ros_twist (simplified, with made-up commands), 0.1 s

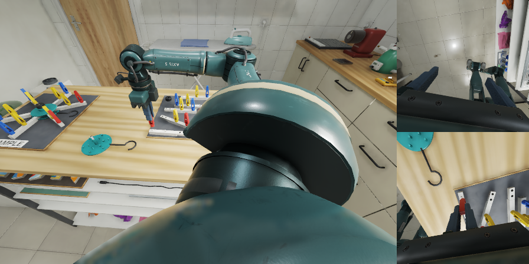R 424 -400 100, 1 0 -100, 33 -95 0, 11. L 292 319 165, 0 0 -100, 0 -100 0, 110. Base. Head -65 45. Camera 64 -74 458, 30 -64 -70, -90 -43 0

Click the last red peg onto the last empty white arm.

right_twist: {linear: {x: 0.007, y: 0.020, z: -0.045}, angular: {x: 0.00, y: 0.00, z: 0.04}}
right_gripper: {position: 0.000}
left_twist: {linear: {x: 0.000, y: 0.000, z: 0.000}, angular: {x: 0.00, y: 0.00, z: 0.00}}
left_gripper: {position: 0.110}
cmd_vel: {linear: {x: 0.000, y: 0.000}, angular: {z: 0.00}}
head: {pan: 0.00, tilt: 0.00}
